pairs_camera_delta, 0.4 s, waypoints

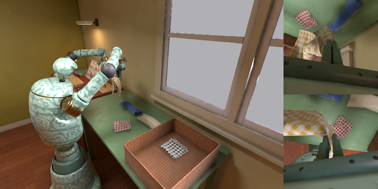R -186 -139 1278, 6 89 46, 88 17 -45, 10. L -293 -200 1447, 37 91 17, 53 -35 77, 2. Base. Camera 819, 0 -90 -43

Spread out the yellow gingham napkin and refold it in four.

R: position x=-13 y=+26 z=+31 rotation rx=+6.0 ry=-12.7 rz=-3.3 grip=-4 | L: position x=-12 y=-44 z=-3 rotation rx=+12.3 ry=-10.4 rz=+3.2 grip=-2 | base forward=+0 left=+0 turn_left=+0.0
